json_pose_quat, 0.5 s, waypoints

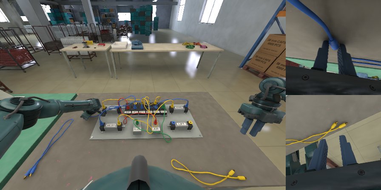R 322 -469 199, -33 11 -94, -30 -95 0, 24. L 576 405 16, 19 62 -76, -95 30 0, 18. Base. Head -2 39. Camera 114 -3 586, 78 -2 -63, -3 -100 0
{"right": {"position": [0.322, -0.469, 0.199], "rotation": [0.028, -0.973, 0.151, 0.173], "gripper": 0.024}, "left": {"position": [0.576, 0.405, 0.016], "rotation": [0.277, -0.556, 0.757, 0.204], "gripper": 0.018}, "base": [0.000, 0.000, 0.000], "head": [-0.029, 0.682]}

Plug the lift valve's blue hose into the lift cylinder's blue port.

{"left": {"position": [0.577, 0.388, 0.014], "rotation": [0.263, -0.597, 0.725, 0.222]}, "head": [-0.028, 0.682]}
